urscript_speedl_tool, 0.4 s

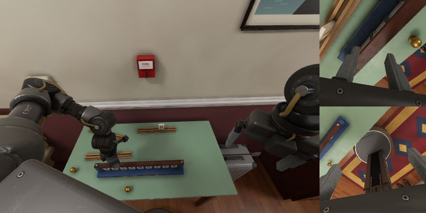R 243 319 142, 0 100 0, 86 0 -50, 110. L -234 670 255, -3 100 -2, 49 0 -87, 42. Head 20 45. Camera 813, 0 71 70, 100 0 0

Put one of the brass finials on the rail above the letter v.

speedl(in_tool([0.000, 0.000, 0.000, 0.00, 0.00, 0.00]), a=5) # right
rq_move(0) # right
speedl(in_tool([-0.156, -0.092, 0.010, -0.02, 0.03, -0.68]), a=5) # left
rq_move(150) # left
set_head([0.00, 0.00])
